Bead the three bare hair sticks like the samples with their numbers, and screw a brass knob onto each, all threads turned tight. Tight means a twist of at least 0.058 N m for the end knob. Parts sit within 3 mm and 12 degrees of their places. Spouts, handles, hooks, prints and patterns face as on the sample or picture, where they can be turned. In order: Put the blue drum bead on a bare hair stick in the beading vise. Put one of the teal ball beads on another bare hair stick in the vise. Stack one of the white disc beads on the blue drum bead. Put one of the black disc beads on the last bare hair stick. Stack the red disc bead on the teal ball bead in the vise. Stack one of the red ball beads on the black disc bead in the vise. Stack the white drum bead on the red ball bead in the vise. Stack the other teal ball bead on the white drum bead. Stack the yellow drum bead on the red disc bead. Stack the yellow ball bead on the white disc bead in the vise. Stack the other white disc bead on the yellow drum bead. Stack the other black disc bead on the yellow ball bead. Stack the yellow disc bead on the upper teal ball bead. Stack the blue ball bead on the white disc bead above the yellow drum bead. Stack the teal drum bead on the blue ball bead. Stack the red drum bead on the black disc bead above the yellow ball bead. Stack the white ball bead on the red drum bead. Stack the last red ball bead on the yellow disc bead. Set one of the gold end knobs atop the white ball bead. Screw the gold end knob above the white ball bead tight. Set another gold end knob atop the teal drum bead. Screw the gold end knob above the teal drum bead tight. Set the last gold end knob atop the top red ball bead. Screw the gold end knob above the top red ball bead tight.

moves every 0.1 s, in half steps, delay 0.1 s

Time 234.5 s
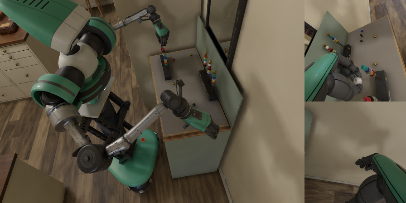C552 R524676352500600500597500476096t515488623i521606624m504606625r487607622l472604602e429654318 L489700532499600499447500585011t515467624i524442625m506442625r490457556l478459551e401672545

L504510527503494500500
hold
L500500500
hold
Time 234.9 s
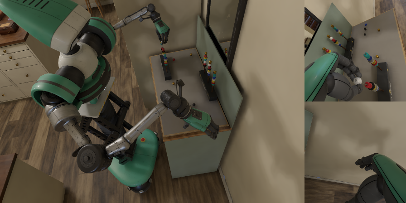C552 R524676352500600500597500476096t515488623i521606624m504606625r487607622l472604602e429654318 L490702539499600500442499582011t515467624i524442625m506442625r490457556l478459551e401672545

hold
L500510500500500503500
L500518500502500507500
L500520500
